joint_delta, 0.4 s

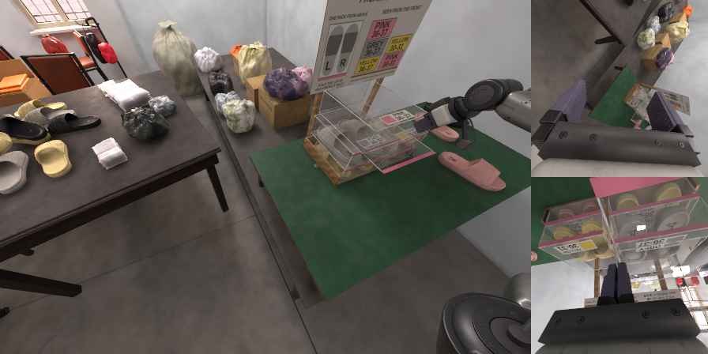R joints 59 110 -65 85 106 -57 -11, 334 -770 276, 49 -11 -87, 22 97 0, 2. L joints 129 38 -76 87 104 -91 86, 505 168 654, 55 -33 -76, 30 -77 56, 94. Torso joints 262. Base. Head -36 52. Camera 221 -44 661, 50 -36 -79, -59 -81 0

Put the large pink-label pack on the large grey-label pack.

R505495493465514496465499 B500500500 E500501
